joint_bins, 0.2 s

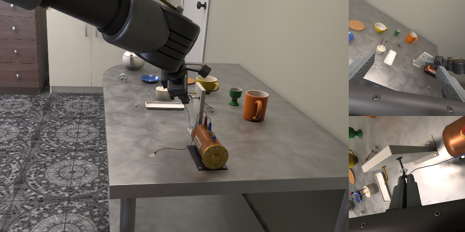R joints 66 3 -81 62 -43 -35 -20, 685 49 925, 53 30 -79, -42 -72 -56, 3. L joints -13 63 47 137 -65 -6 -65, 454 424 1209, 84 -37 -40, -26 -92 30, 110. Torso joints 838. Camera 72 -834 1298, 51 78 -37, 85 -52 8

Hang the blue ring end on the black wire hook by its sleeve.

129 127 128 125 129 130 127 0 128 128 128 128 128 128 128 255 128
